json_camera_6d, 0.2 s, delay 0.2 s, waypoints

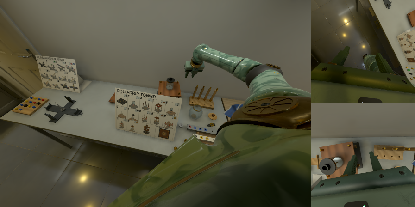R 243 -201 745, 1 33 94, 100 -1 0, 37. L -497 176 99, -22 38 90, 81 -44 38, 78. Base. Head -36 49. Camera 691, 0 -66 -75
{"right": {"position": [0.243, -0.201, 0.745], "rotation": [-0.010, -0.942, 0.334, 1.000, -0.011, -0.001], "gripper": 0.037}, "left": {"position": [-0.497, 0.176, 0.099], "rotation": [-0.538, -0.814, 0.217, 0.814, -0.435, 0.385], "gripper": 0.078}, "base": [0.000, 0.000, 0.000], "head": [-0.635, 0.852]}

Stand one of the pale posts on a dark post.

{"right": {"position": [0.296, -0.198, 0.757], "rotation": [0.103, -0.957, 0.269, 0.993, 0.086, -0.075], "gripper": 0.037}, "left": {"position": [-0.496, 0.176, 0.099], "rotation": [-0.544, -0.811, 0.216, 0.809, -0.439, 0.391], "gripper": 0.078}, "base": [0.000, 0.000, 0.000], "head": [-0.628, 0.852]}
